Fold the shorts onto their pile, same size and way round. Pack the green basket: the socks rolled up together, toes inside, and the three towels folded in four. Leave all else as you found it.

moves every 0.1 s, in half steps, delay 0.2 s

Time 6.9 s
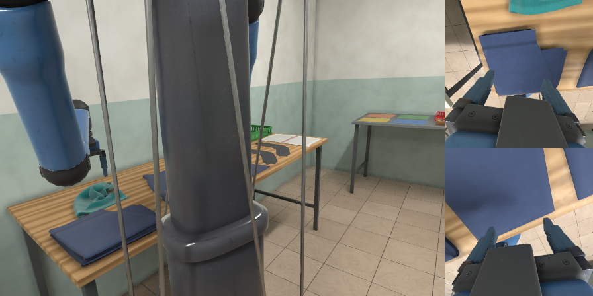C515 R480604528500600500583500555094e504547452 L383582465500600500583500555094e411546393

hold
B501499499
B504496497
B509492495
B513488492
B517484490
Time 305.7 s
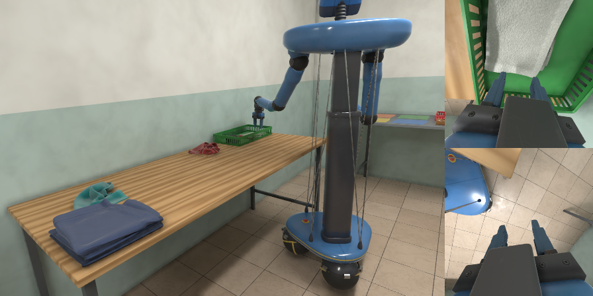C515 R722609755497599515508485598050e727577671 L571613818498600507426494567050e599555738

L502528512493510498500
L503528507496506500500
L501530502497502499500
L500530500
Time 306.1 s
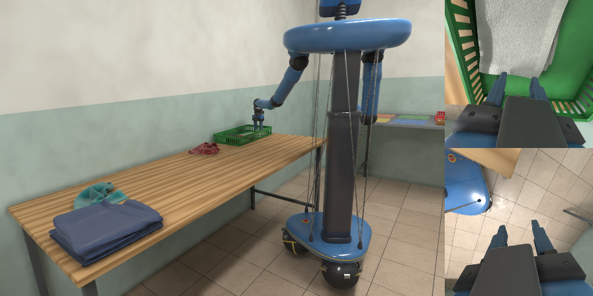C515 R722609755497599515508485598050e727577671 L572620820500600501430499572047e598548745

L500526500500500500500
L500520500500500500497
L500516500
L500514500
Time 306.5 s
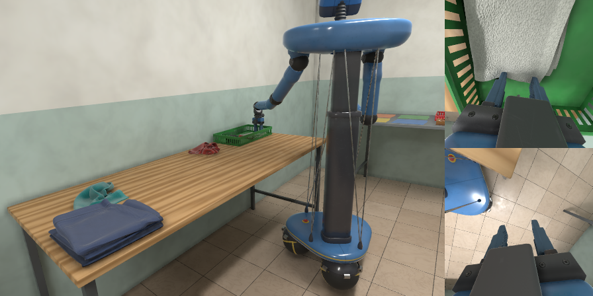C515 R722609755497599515508485598050e727577671 L572625820500600500430500572047e597546747

hold
hold
hold
hold
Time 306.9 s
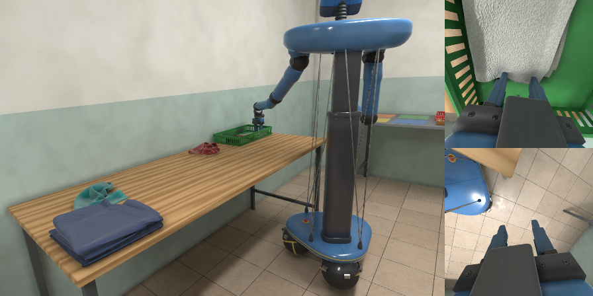C515 R722609755497599516508485598050e727577671 L572625820500600500430500572044e597544748

hold
L498510501502500499490
L496506501502500499490
L496506501500500500493
L497508503500500500490
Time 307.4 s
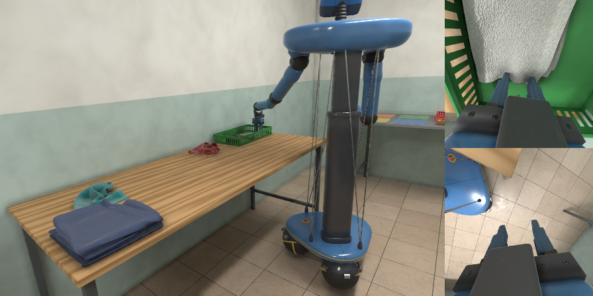C515 R722609755497599516508485598050e727577671 L572625821500600500430500572035e596544748

L497506503500500500492
L496506501500500500490
L494508502
L495506504503500501492
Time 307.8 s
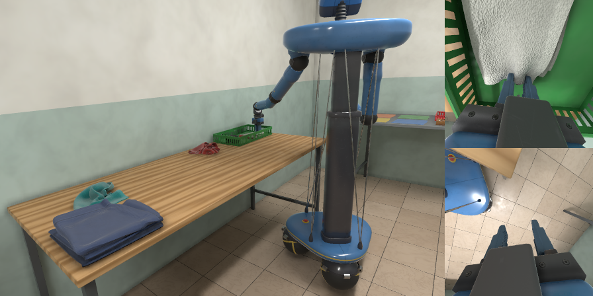C515 R722609755497599516508485598050e727577671 L571625821500600500430501572017e596542750

L495506504
L496508501500500500494
L494508502500500500494
L494508502500500500494
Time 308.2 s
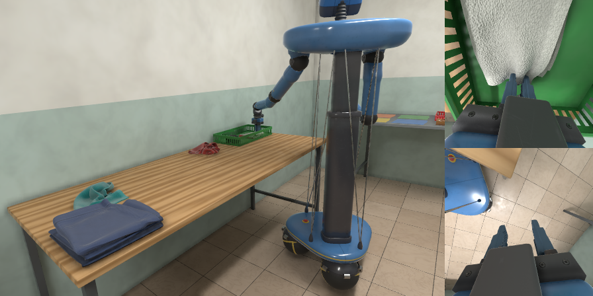C515 R722609755497599516508485598050e727577671 L570625822500600500430500572012e595540751

L496506501502502499494
L498506501502502499494
L500508500500500500500
hold
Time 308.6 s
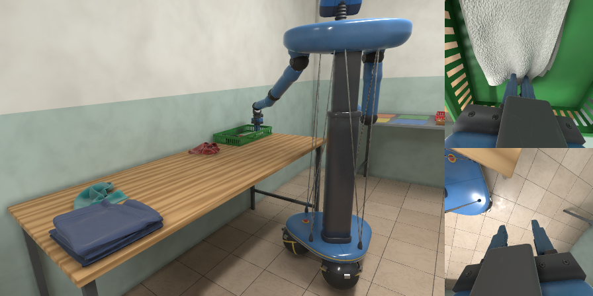C515 R722609755497599515508485598050e727577671 L570625822500600500431500572011e595539752

hold
hold
hold
hold
L497502499504500499500
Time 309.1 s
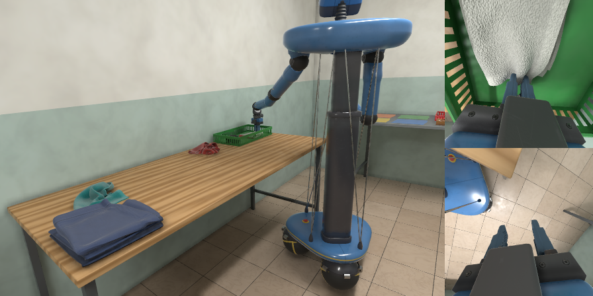C515 R722609755497599515508485598050e727577671 L570625823500600500430500572011e595539752

L497494499505500496500
L497484499508500493500
L499474496509498490500
L498466494510498488500
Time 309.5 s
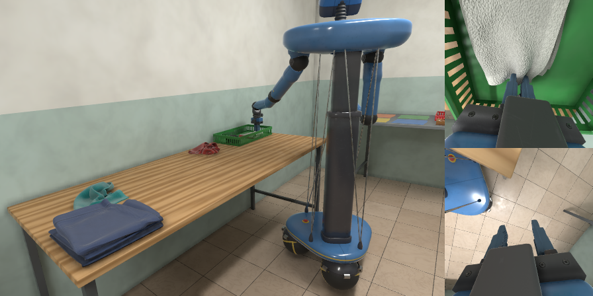C515 R722609755497599515508485599050e727577671 L570623823503600503430500572011e595544748

L495460493510498488500
L493460494511498489500
L493464494513498489500
L493466494513498489500
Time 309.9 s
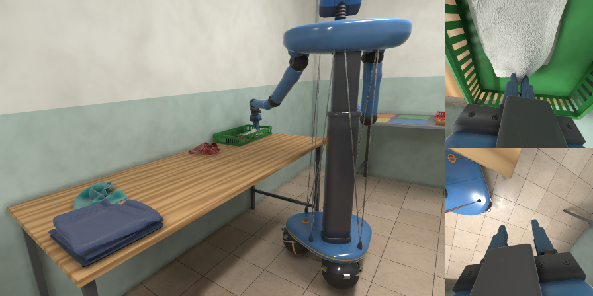C515 R722609755497599515508485598050e727577671 L569615821511599512429500570011e594550741

L493466492511498489500
L489466489509496490500
L486464486509496490500
L486466484511496489500
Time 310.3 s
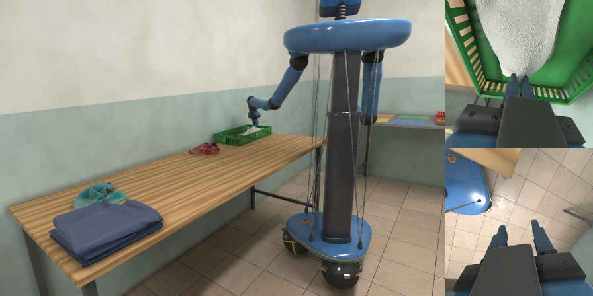C515 R722609755497599515508485598050e727577671 L567608820519596520427500569011e592554736

L483468483512496491500
L484472480510498492500
L482472479509498490500
L480474480509496490500
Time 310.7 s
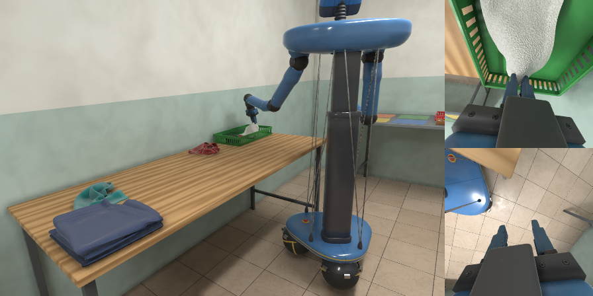C515 R722609755497599515508485598050e727577671 L564601816524593528426499567011e590556732

L482478479510496492500
L481482477508498493500
L479482478508498493500
L478482476510498492500
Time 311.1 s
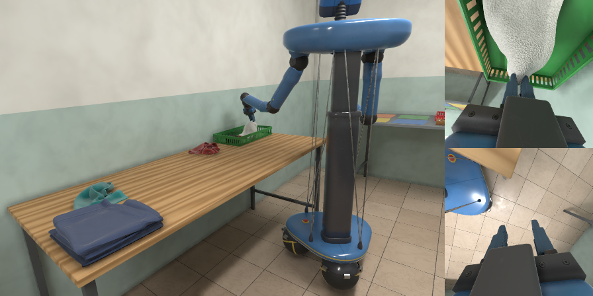C515 R722609755497599515508485598050e727577671 L559596811530589535424500565011e587559726

L478486474508498493500
L478488476507498495500
L482490481507498495500
L487494488505498496500
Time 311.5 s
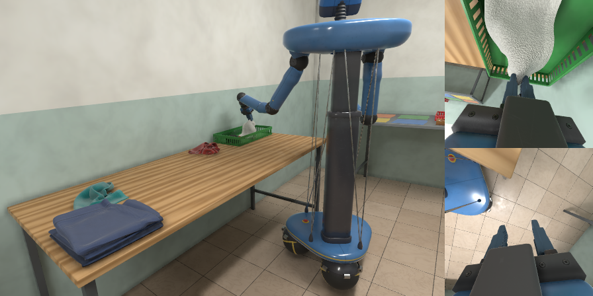C515 R722609755497599515508485598050e727577671 L554592806534585541423500564011e585560722

L493496492
L496498495
hold
L500500500502500499500
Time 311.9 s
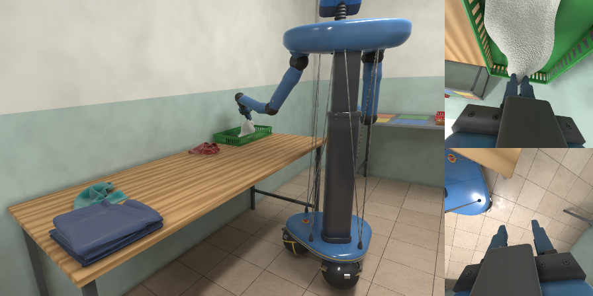C515 R722609755497599515508485598050e727577671 L552591803535583543422500563011e584560721

hold
hold
hold
L503502503498500501500
